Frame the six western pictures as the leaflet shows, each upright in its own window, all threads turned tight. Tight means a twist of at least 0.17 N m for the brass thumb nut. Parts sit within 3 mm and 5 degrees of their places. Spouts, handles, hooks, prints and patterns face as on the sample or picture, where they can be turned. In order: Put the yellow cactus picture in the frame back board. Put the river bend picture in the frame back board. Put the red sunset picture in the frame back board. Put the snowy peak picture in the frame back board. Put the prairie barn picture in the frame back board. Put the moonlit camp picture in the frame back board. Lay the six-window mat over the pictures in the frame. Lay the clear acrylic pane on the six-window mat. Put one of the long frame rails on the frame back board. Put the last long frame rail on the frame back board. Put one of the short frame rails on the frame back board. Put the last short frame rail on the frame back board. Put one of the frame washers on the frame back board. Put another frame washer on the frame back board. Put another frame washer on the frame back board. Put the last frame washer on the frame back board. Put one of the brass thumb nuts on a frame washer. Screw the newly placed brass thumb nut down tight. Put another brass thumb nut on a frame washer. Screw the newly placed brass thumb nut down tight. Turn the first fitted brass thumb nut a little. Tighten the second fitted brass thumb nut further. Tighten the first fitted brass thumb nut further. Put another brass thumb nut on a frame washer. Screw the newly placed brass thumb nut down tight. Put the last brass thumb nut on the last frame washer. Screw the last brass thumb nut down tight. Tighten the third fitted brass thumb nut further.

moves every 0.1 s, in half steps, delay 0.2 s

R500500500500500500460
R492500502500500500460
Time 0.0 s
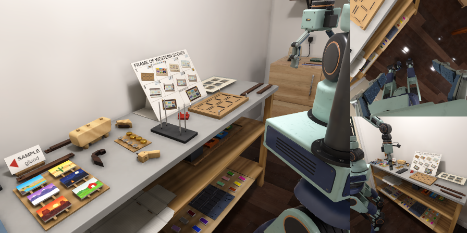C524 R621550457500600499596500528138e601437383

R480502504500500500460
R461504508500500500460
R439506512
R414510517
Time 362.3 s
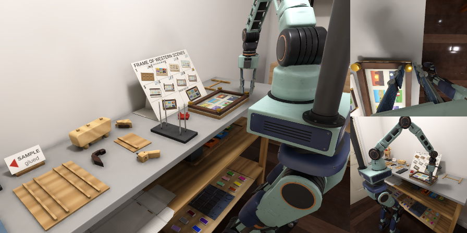C524 R593602552500600499594499467033e595468491

R500500500498384500500e549510501
R500500500498382500500
R500500502500384502500
R500500498500382502500
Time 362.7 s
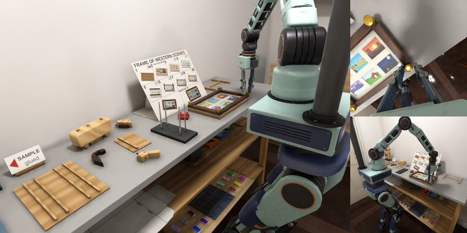C524 R593602552500600499585500552033e604470491

R500500498500382500500
R500500500500382500500
R500502500500384500500
R502502502500382500500e547522499
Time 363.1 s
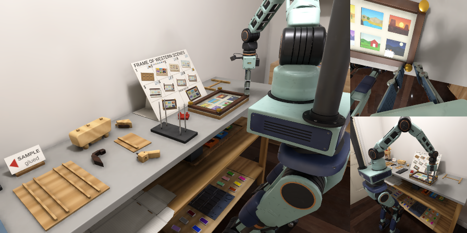C524 R593602552500600499513501599033e613472491

R500500500500382500500
R500500500500382502500
R500500500500394502500
R500500500500410500500
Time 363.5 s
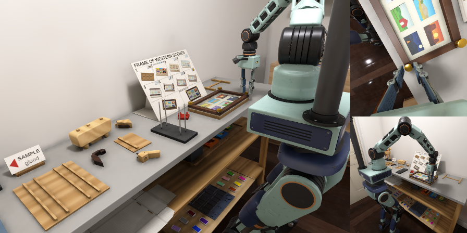C524 R593602552500600499430501572033e622477491

R500500500500448500500
R500500500500482500500
hold
hold
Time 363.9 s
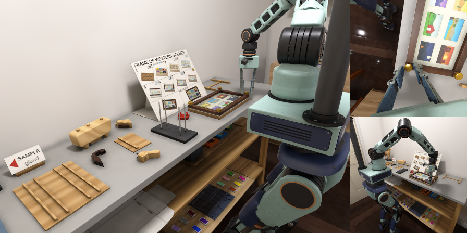C524 R593602552500600499403500526033e628480490

R498500500500540500467
R500500500500578500500e480486500
R500500500500600500500
R500500498500612500500
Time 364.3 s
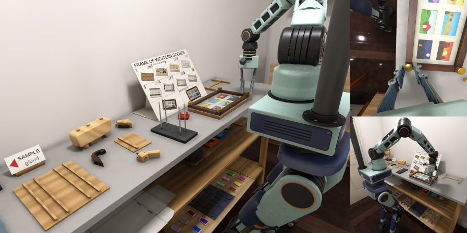C524 R593602552500600499410500545025e627480490

R500500500500618500500
R498500500500616498500
R498500500500618498500e462484503
R498500500500618500500
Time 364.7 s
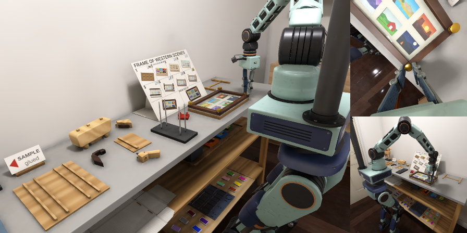C524 R593602552499600499474500597024e620475490

R498500502500616500500
R498500502500618500500
R498500502500618500500
R498500502500616500500
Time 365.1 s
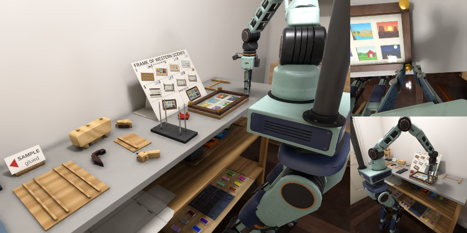C524 R593602551500600499568501573024e608471491

R499500504500616500500
R501500504500618500500
R501500504500618500500
R501500504500618498500e464498501
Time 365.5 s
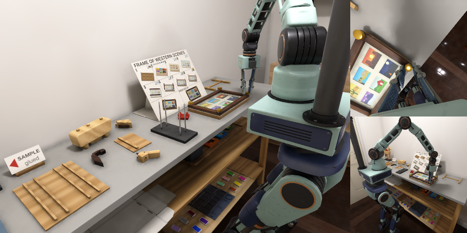C524 R593602551500600499600500505024e601469491

R501500504500616498500
R503500504502618498500
R503500504502616498500
R502500502500618498500
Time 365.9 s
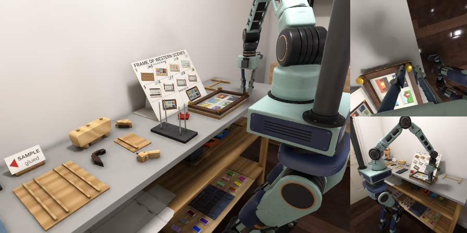C524 R593602551499600498566499425024e593469492

R502500502500618498500
R502500502500620498500
R502500502500618498500
R502500500500616498500
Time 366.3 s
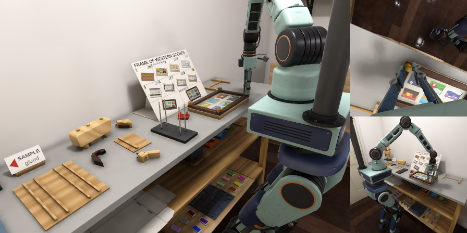C524 R593602551499600499483499402024e583469492

R502500500500606498500e465510501
R502500500500584498510
R502500500500514500509
R502500500500444500500
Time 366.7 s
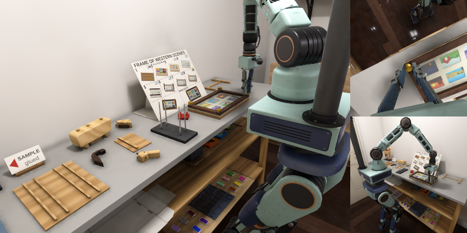C524 R593602552500600499416499446024e574471492

R500500500500404500500
R498500498500386500500
R500500498500382500500
R502500500500382500500
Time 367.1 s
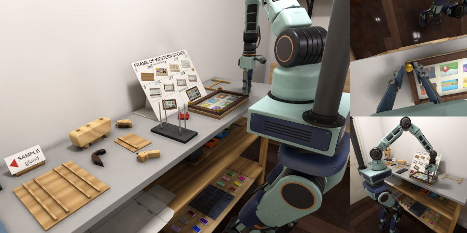C524 R593602552500600499457499410034e579470492

R500500500500384500500
R500500500500382500500e547496501
R500500500500382500500
R500500502500382500500
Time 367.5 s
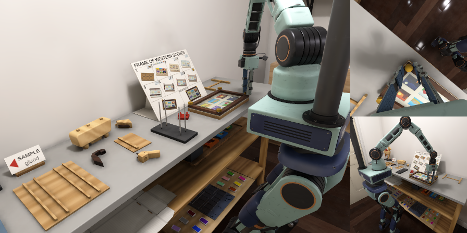C524 R593602551500600499543499410033e588468491

R500500500500384500500
R500500500500382500500
R500502500498382500500
R500502500498384500500e549508499
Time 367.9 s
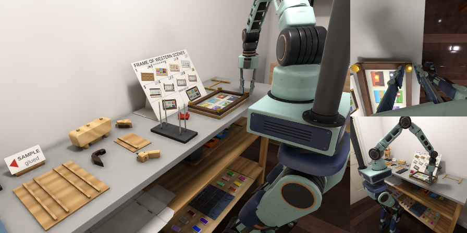C524 R593602552500600499594499467033e595468491

R500500498500382502500
R502498500500382502500
R500500500500382500500
R500502500500382500500
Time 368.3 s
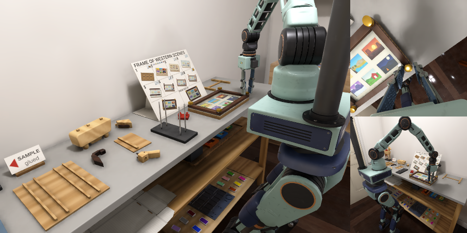C524 R593602552500600499585501552033e605470491

R500500500500382500500
R500500500500384500500
R500500500500384500500e547520499
R500500500500384500500
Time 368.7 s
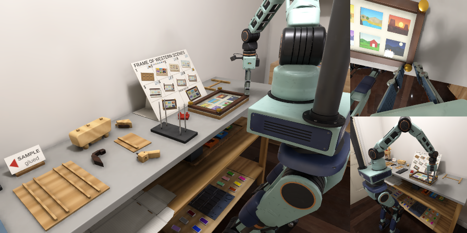C524 R593602552500600499512501599033e613472491

R502500500500382500500
R500500500500386500500
R500502500500394500500
R500502500500416500467
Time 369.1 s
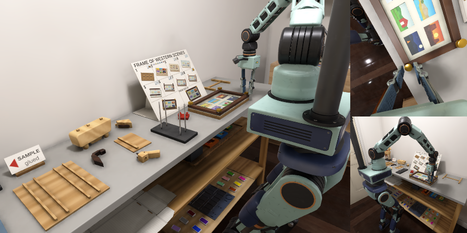C524 R593602552500600500424500565033e624478491

R500500500500486500500e510508498
R500500500500556500500
R500500498500596500500
R500500500500612500500
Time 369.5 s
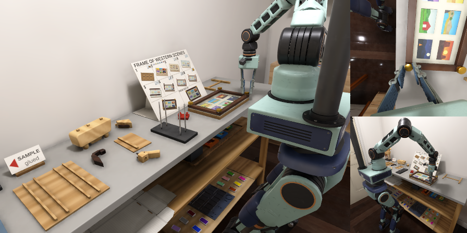C524 R593602552500600500411500545024e627480490

R500500500500618500500
R500500500500620500500
R498500500500620500500
R498500500500616500500e464484503
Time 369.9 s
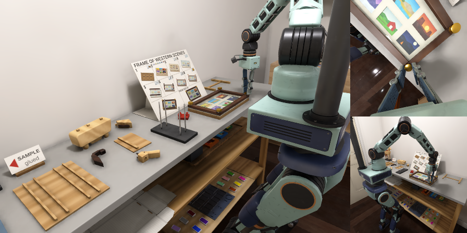C524 R593602552500600499474501597024e620475491

R498500502500616500500
R498500502500616500500
R498500502500618498500
R499500504500618498500
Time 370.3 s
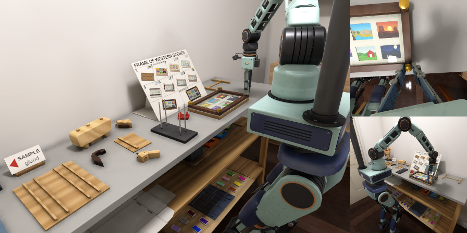C524 R593602551500600499559501581024e611471491

R501500504500620500500
R501500504500616500500e465494501
R501500504500618500500
R501500504502618500500
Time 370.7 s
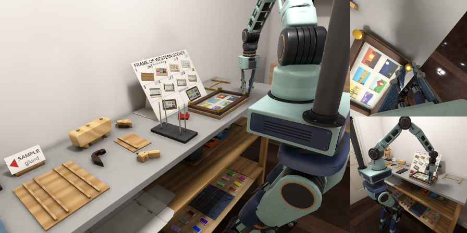C524 R593602551500600499600500504024e601469491

R501500504502616498500
R503500504500616498500
R503500504500620498500
R502500502500614498500e463502499
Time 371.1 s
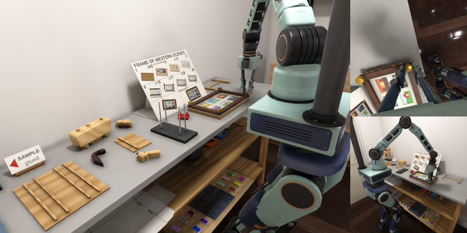C524 R593602551499600499567499426024e592468492

R502500502502586498500
R500500502502556500500
R498500500500474500500
R498500500
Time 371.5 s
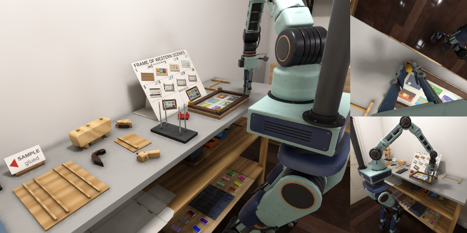C524 R593602551500600499496499400024e584469492

hold
hold
hold
R500500500498522500500
R500500500498548500500
